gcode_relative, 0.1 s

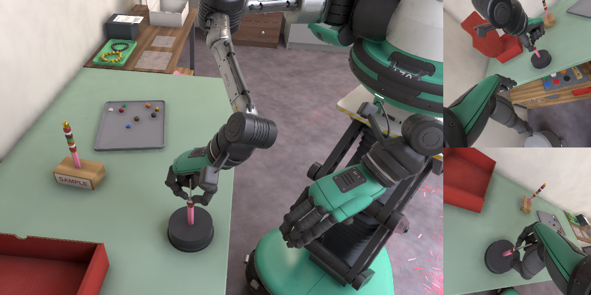R 541 -165 100, 3 3 -100, 32 -95 -2, 2, tips 17 34 107, 19 57 108, 7 44 67, -10 41 59, -22 40 53. L 437 52 147, 1 -1 -100, -86 51 -1, 96, tips 15 12 123, 21 -106 124, 4 -106 125, -13 -107 122, -28 -104 102. Camera 829 191 617, -55 -54 -64, -72 69 5

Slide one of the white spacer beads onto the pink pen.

T1 G91 G1 X0.0 Y0.0 Z0.0 A0.0 B0.0 C0.0 S4.9
T1 M100 (thumb) -0.2 -1.1 0.0
T1 M100 (index) -0.2 1.1 0.0
